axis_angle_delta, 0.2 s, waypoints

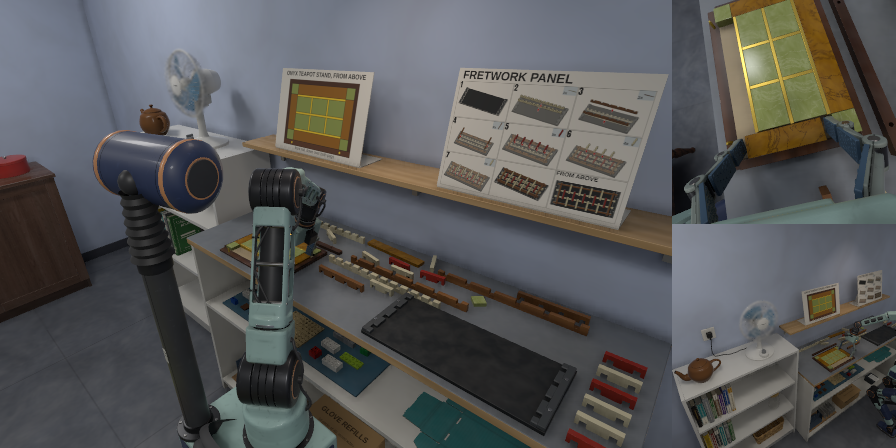R 418 396 12, 0 40 -92, 100 2 0, 125. Base. Camera -286 -521 694, 63 64 -43, 70 -72 -4

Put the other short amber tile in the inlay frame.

position: -0.2 0.0 0.7; rotation: 0.03 -1.00 0.01 4.5
